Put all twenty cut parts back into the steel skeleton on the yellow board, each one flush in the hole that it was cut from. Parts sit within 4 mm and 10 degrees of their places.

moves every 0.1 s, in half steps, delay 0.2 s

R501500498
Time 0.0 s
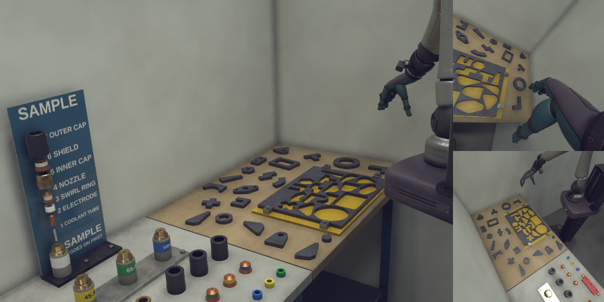C519 R634612657500600500447500585096t515488623i521606624m504606625r487607622l472604602e640507566

hold
Ri501500500r500489501l500498501
Ri502500500m501500500r500458494l502476507
Ri502500500m502500500r502437467l506446496
Rm502500500r503450447l507439468
Rr502477457l505462455
Rl501489465
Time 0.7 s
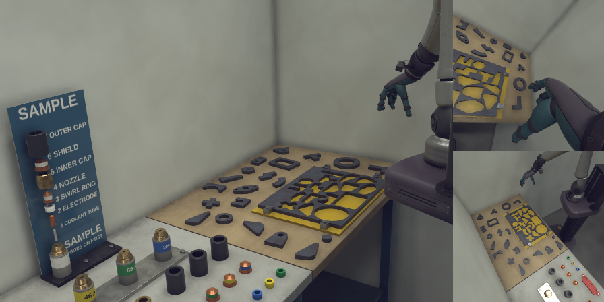C519 R634612657500600500447500585096t515488623i523605624m505606625r488562613l474577609e640507566

Rl500500486
Rr500500498l500501494
Rr500500498 B502498503
Rr500500498 B509491510
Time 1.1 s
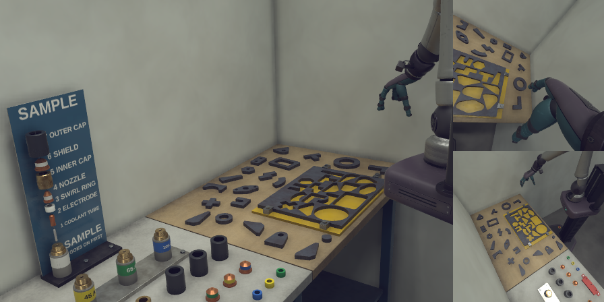C519 R634612657500600500447500585096t515488623i523606624m506606625r490539571l478538563e640507566

Rr500500498 B518482520
B528473530
R503502508r500500498 B536467539
Rr500501499 B543461545
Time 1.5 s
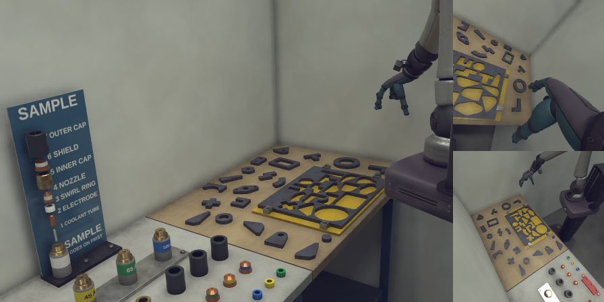C519 R632612658500600501446500584096t515488623i523606624m506606625r490539568l478539560e640507571

Rr500501499 B547458550
B549456553
B549456554
B547457552
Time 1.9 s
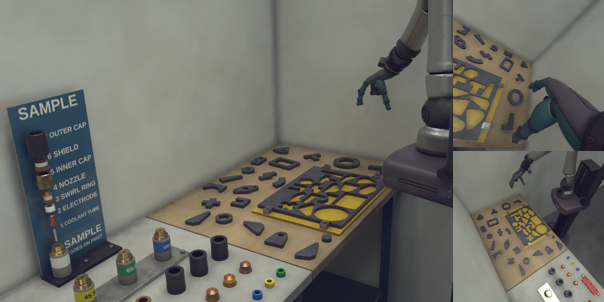C519 R620612681500600500435500576096t515488623i523606624m506606625r490540567l478539560e640507592

B544460547
B538465542
B531471534
B523478526
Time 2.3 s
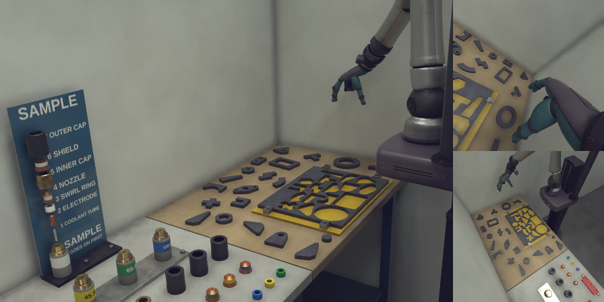C519 R603612702500600500424500565096t515488623i523606624m506606625r490540566l478539560e636507617

B514487515
hold
hold
hold
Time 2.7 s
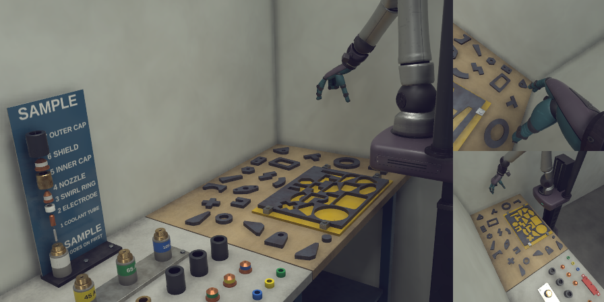C519 R592612713500600500419500559096t515488623i523606624m506606625r490540566l478539560e632507630

hold
hold
hold
hold
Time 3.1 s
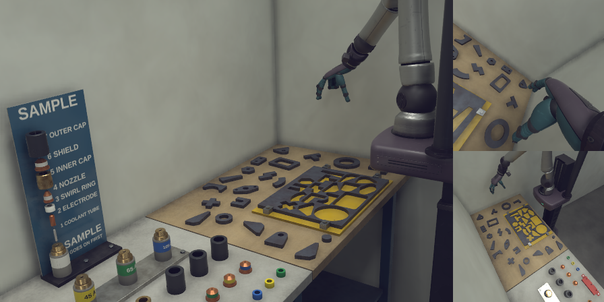C519 R592612711500600500419500559096t515488623i523606624m506606625r490540566l478539560e632507630

hold
R484500492500504500500t500508501i500489501m500492500
R461502485500508500500t500512501i500485501m500488500
R428506475500514500500t500513501i501487500m500488500
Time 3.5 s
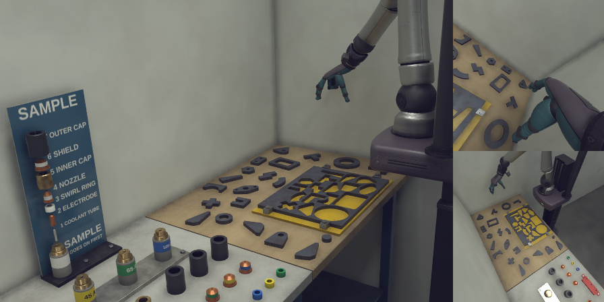C519 R592612712500600500419500559096t515488623i523606624m506606625r490540566l478539560e632507630

R404512465500520500500t500512500i501489500m500488500
R385520458502524501500t500512500i500495500m500488500
R377528457502524501500t500506500i500495500m500494500
R377538457501524503500t500505500i500496500m500495500
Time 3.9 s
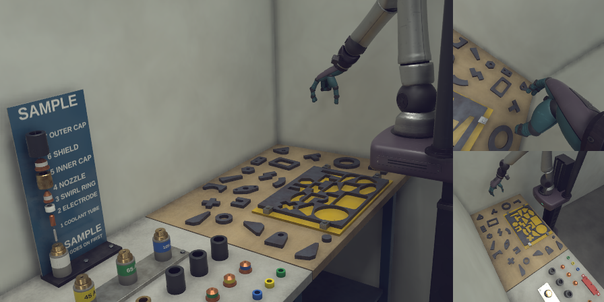C519 R585613709501600500422500563076t515501624i524590625m506594625r490540566l478539560e630507629

R379548458501524503500t500504500i500497500m500498500r500500499l501500499
R383560458501526503500t501512499i499494500m500494499r500500497l501500497e383526492
R385568458502524501500t500503500i500498500m500498500r500500499l500500499e362538475
R393578461501524503500t500498500i500501500r500500501l500500501e350554460
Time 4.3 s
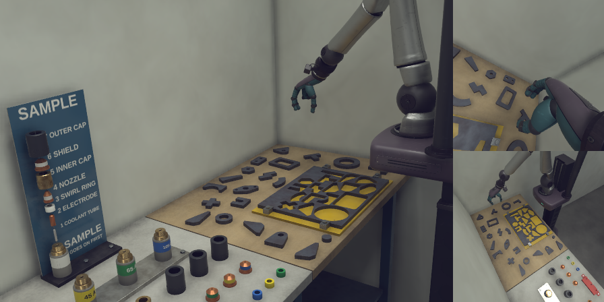C519 R562619702500600500433500575058t515511624i524583625m506584625r490540566l479539560e620508630

R400586464501524503500e343570446
R412598466501526503500m500501500e349584442
R422604470502526501500
R435616475502524501500
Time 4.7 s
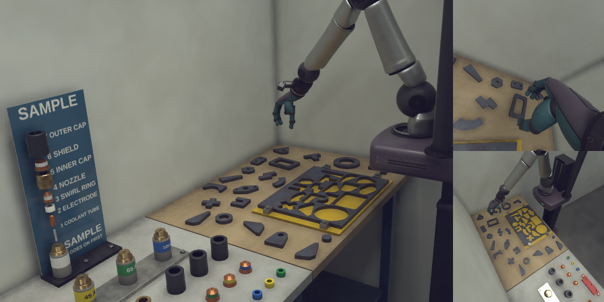C519 R543632696500600500445500583054t515513624i524582625m506582625r490540566l479539560e595516625

R445620481502524501500
R463622486500524500500
R476614491499522502500
R490592494499518502500
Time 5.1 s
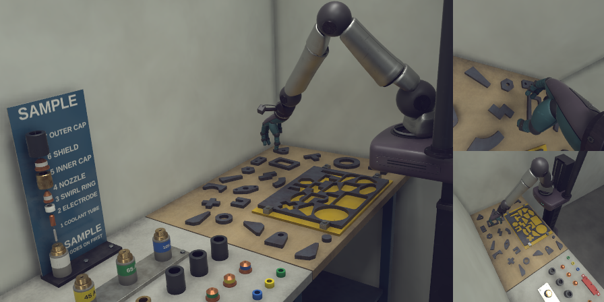C519 R530651691500600501457499590056t515512624i524582625m506582625r490540566l479539560e572534615

R496568499501512503500
R500538500502508501500
hold
R503504499
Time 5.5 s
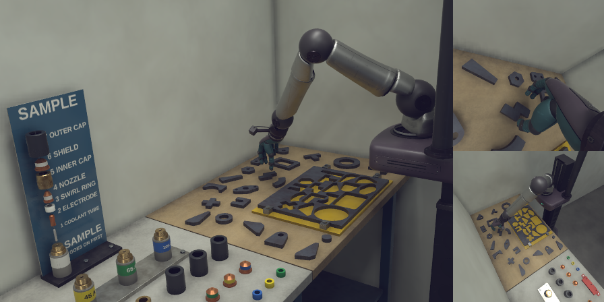C519 R526667690500600501467499594056t515512624i524582625m506582625r490540566l479539560e560550611

hold
hold
hold
hold
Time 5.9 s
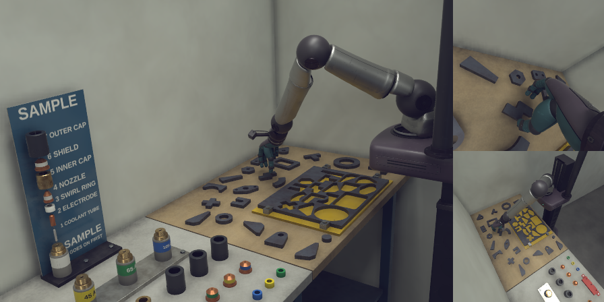C519 R526671690500600502470498595056t515512624i524582625m506582625r490540566l479539560e559553610

hold
R504496501
hold
hold
R504498500
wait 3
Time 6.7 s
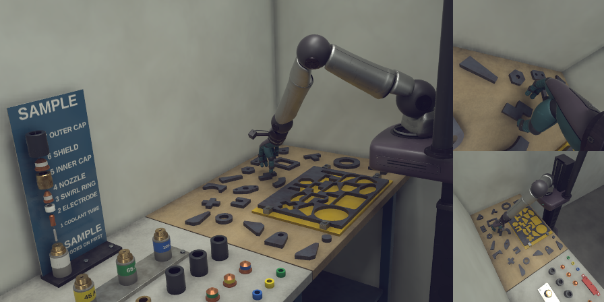C519 R526671690500600502470498595056t515512624i524582625m506582625r490540566l479539560e559553610

R503500499
R501504496
R500508494
R500510494
R501512496
R503512499
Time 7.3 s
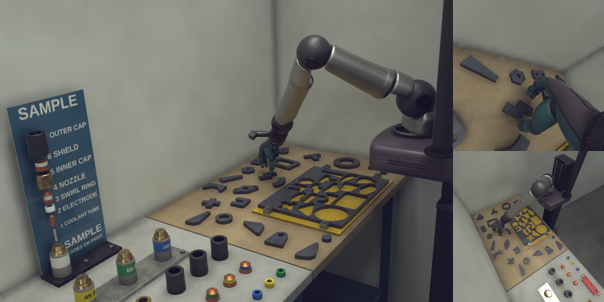C519 R526671689500600502470498595056t515512624i524582625m506582625r490540566l479539560e559553609

R504514501
R504512501
R504512501
R503512499
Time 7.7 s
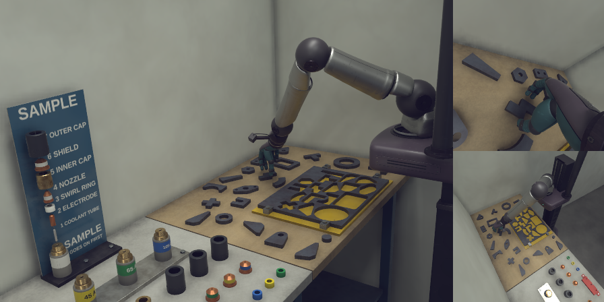C519 R526674689500600502470498595056t515512624i524582625m506582625r490540566l479539560e558555609

R503512499
R502514501
R502514501
R502514501
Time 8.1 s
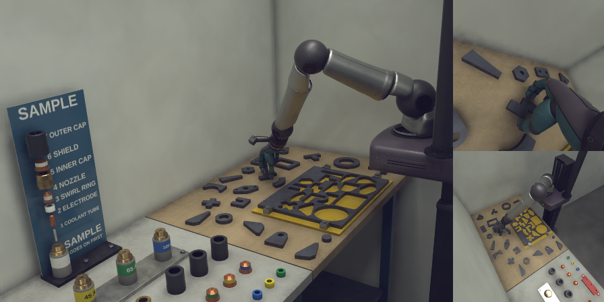C519 R526676689500600502470498595056t515512624i524582625m506582625r490540566l479539560e557556610

R502512501
R503498499
hold
R504498500
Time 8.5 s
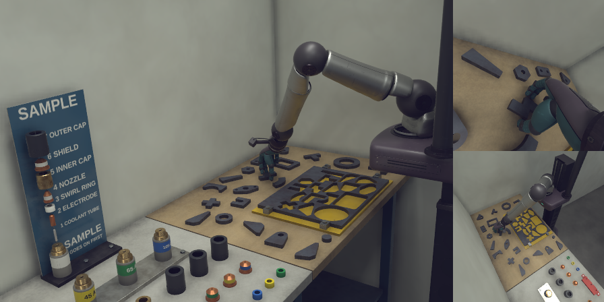C519 R526677689499600502470498595056t515511624i524582625m506582625r490540566l479539560e556558611

hold
hold
hold
R503496499t500510500i500491500m500491500
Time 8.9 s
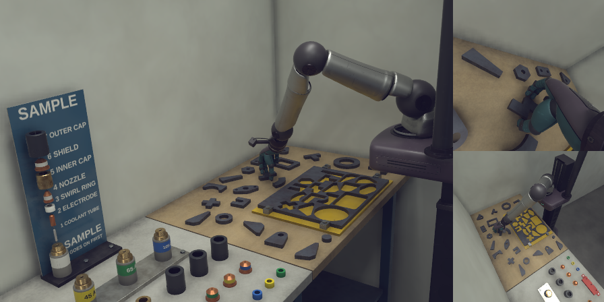C519 R526677689500600502470498595056t515512624i524582625m506582625r490540566l479539560e556557611

R503494499t500513500i500488500m500488500
Rt500512500i500488500m500488500
Rt500502500i500499500m500499500
Rt501516496i499495498m500495497r500500498l500500498
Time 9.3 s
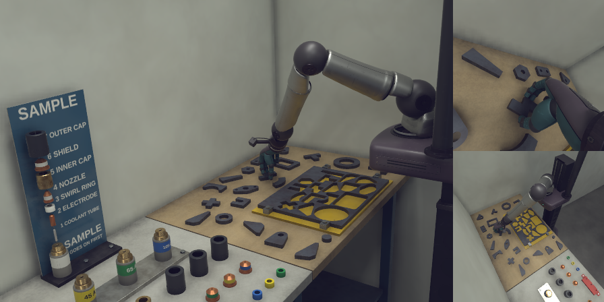C519 R526677689500600502470498595041t515519625i524575626m506575626r490540566l479539560e557557610

R502494501t502530491i498489497m500489495r500500497l501500497
R502478501t503534489i498484496m500484494
R506458496497498501500r500500497l501501497
R520442482497486501500t503533489i499480496m499481494r500500497
R540436464498474499500l500500498
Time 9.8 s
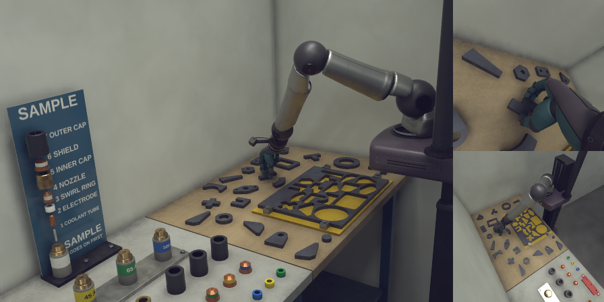C519 R526677689500600502470498595039t515522624i523575625m506575625r490540564l479539558e557557610

R563452441498460499500r500500497l500500498
R581472422498452499500
R595490403498450499500i498483495m500483494r500501497l500501498
R603496394498452499500
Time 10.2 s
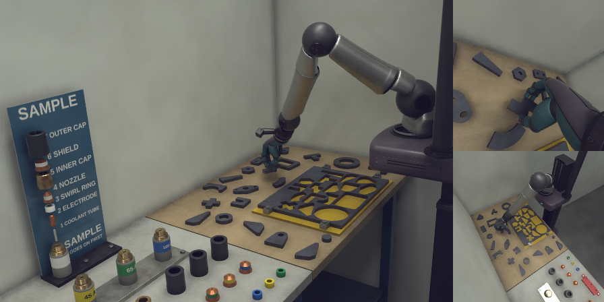C519 R531667683500600501458499591038t515521624i524574626m506574625r490540561l479540555e565542614

R610498386498456499500t503532490i498484496m499484495r500501498l500501498
R613498385496460499500
R605500392496464499500
R591506408496470499500m500484495r500501499l500501499
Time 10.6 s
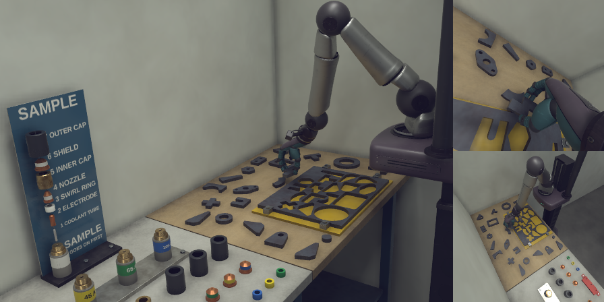C519 R548666666500600500434500575038t515521624i524574625m507574625r490541558l478541552e576530623

R565516435498478499500e480520501
R540524462498484499500e469532503
R520520482r499502499
hold
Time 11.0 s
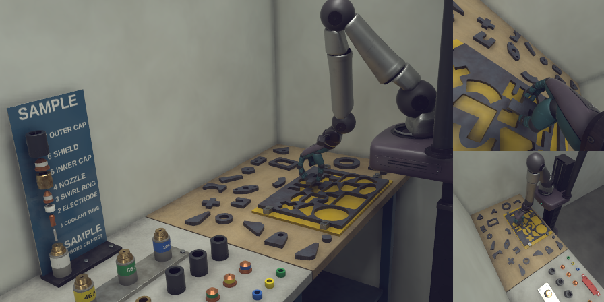C519 R564667650501600499421501562038t515521624i524574625m506574625r490542556l478542551e577529624

Rt503531490
hold
hold
hold
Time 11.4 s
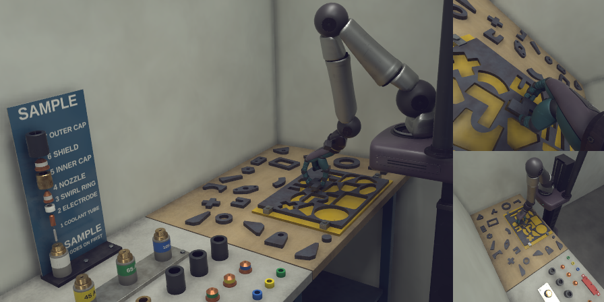C519 R566670647501600499419502559038t515521624i524574625m506574625r490543556l478542551e574532624

hold
hold
R501498503
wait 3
R504506500499500502500
R503512499
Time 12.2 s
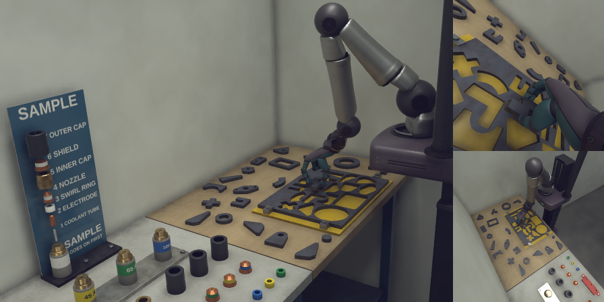C519 R566670648501600499419502559038t515521624i524574625m506574625r490543556l478542551e574532624

R503514499
R503512499
hold
hold
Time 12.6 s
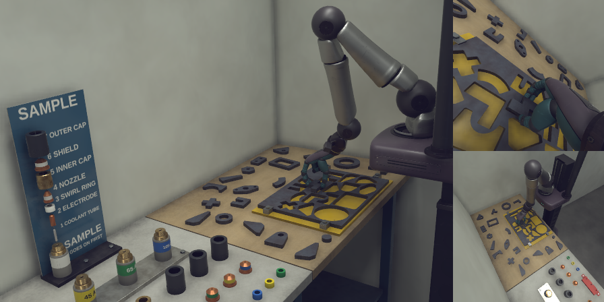C519 R566672647501600499419502559038t515521624i524574625m506574625r490543556l478542551e572535625

R504502500500502500500
hold
hold
R504500501500500500500
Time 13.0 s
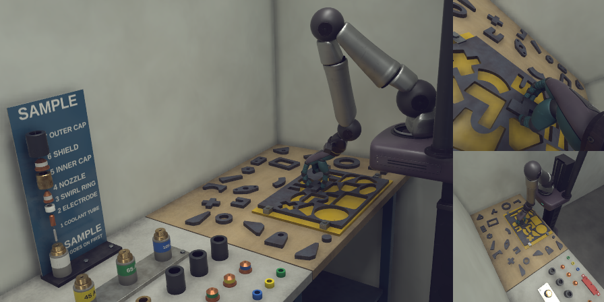C519 R566672647500600499419501559038t515521624i524574625m506574625r490543556l478542551e571536625

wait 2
Rt501517496i499492498m499492498
Rt499500500i499500500m500499500
Rt500498500i500502500m500502500
R504496501t500497500i500504500m500505500
R504482506t500490499i500511500m500511500r500499502l500499501
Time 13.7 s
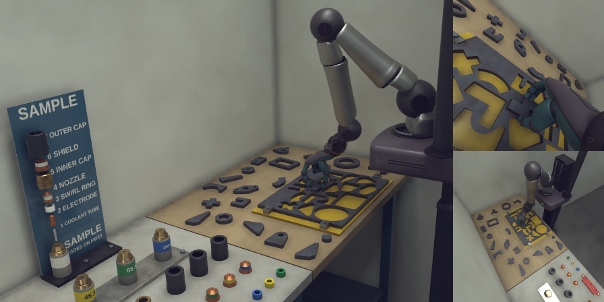C519 R566672647500600499419500559041t515518625i523574625m506574625r490543556l478542551e571536625

R504468519t500479500i500523500m500523500r501496504l501498505
R509462550500506500500t500480500r500499505l500499503
R514470587500514500500m500512500r500499503l501498505
R518482620500522500500r500501505l500500503
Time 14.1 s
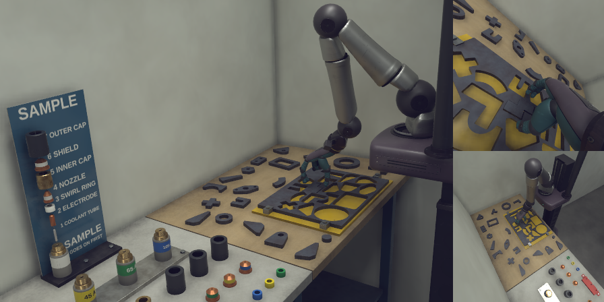C519 R566670648500600499419501559063t515508624i524587626m506586625r490542558l478541552e573533625

R520492638500528500500
R522496645502532501500l500500502
R523498648502532501500r500500502
R523498648502534501500
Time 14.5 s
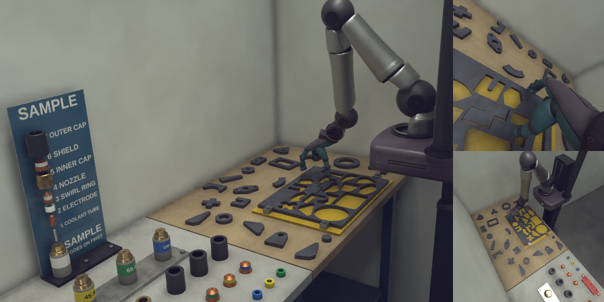C519 R568666669500600499428501569088t515495624i524598625m507598625r490541564l478540557e581529636

R523498648502534501500r500499501l501500501
R523498648502534501500r500499501
R523500646502532501500
R523500646502532501500l500499501
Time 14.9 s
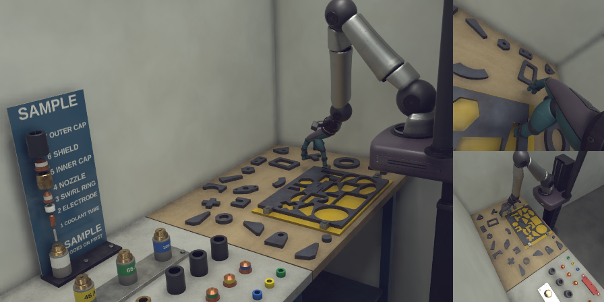C519 R572666694500600499443500582088t515495624i524598625m506598625r490541566l478540559e586530649

R522500643502532501500
R520508634502532501500
R516516615502530501500
R512530580502526501500
